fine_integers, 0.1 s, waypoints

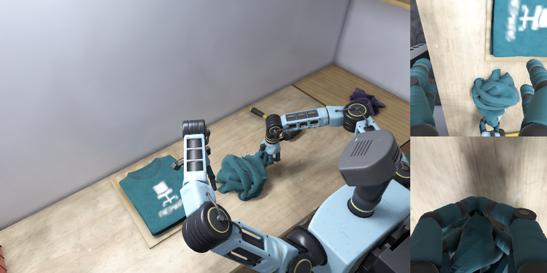R 519 -129 958, 0 0 -100, -98 17 0, 0, tips 19 -7 128, 19 3 127, -19 9 129, -19 -9 129. L 469 269 1191, -1 0 -100, 100 -1 -1, 112, tips 19 66 131, 19 -66 131, -19 -66 131, -19 66 131. Base. Camera -115 589 2049, 61 -37 -71, -56 -83 -5
51862,-12931,95762,20164,-24036,30,0,1858,-708,12813,1857,277,12717,-1857,943,12942,-1857,-901,12940,46892,26884,119082,-22240,-22074,36,11170,1859,6610,13104,1857,-6614,13101,-1857,-6614,13101,-1857,6613,13101,0,0,0

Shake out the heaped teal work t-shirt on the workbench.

51967,-12081,100705,20179,-24001,-39,0,1858,964,11917,1857,-2121,11020,-1857,-2055,10945,-1857,2093,10943,46893,26897,119123,-22401,-21938,45,11170,1859,6610,13104,1857,-6614,13101,-1857,-6613,13101,-1857,6613,13102,-1,1,0
